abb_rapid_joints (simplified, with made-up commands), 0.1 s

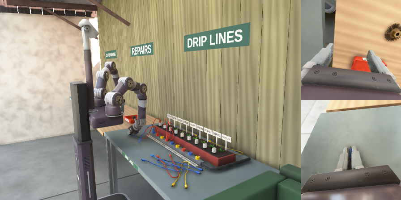R joints -22 50 48 90 106 55 -9, 275 89 18, -17 78 -60, 98 20 -1, 11. L joints 43 23 26 104 0 27 -43, 323 434 155, 0 0 -100, 0 100 0, 94. Torso joints 777. Base. Camera -421 -1693 636, 45 88 -17, 89 -46 -4
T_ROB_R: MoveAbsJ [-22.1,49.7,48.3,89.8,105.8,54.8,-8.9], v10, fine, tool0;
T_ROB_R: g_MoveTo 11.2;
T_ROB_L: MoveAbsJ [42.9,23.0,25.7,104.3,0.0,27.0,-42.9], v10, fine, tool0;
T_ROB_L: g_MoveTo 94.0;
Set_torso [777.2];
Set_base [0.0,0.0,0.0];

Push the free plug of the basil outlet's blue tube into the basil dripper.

T_ROB_R: MoveAbsJ [-22.3,49.9,48.2,89.9,105.6,54.1,-8.4], v30, fine, tool0;
T_ROB_R: g_MoveTo 0.0;
T_ROB_L: MoveAbsJ [42.9,23.0,25.7,104.4,0.0,27.0,-42.9], v10, fine, tool0;
Set_base [-0.1,-0.1,0.0];
